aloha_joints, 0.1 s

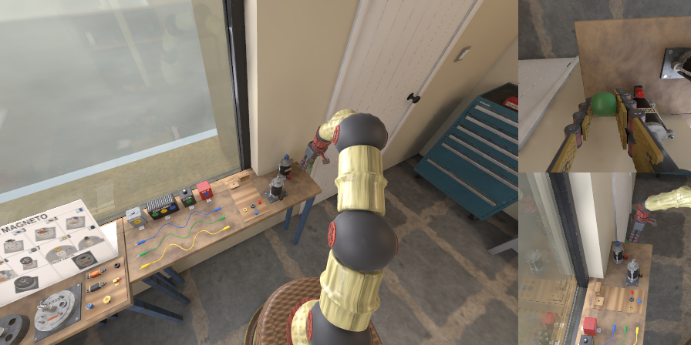R joints 24 36 25 71 14 37 -48, 721 -263 124, 23 6 -97, -23 97 0, 31. Torso joints 284. Camera 55 169 952, 63 -16 -76, -24 -97 0
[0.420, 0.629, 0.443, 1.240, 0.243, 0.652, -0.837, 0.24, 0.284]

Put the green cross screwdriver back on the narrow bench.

[0.422, 0.641, 0.447, 1.247, 0.188, 0.663, -0.798, 0.14, 0.284]
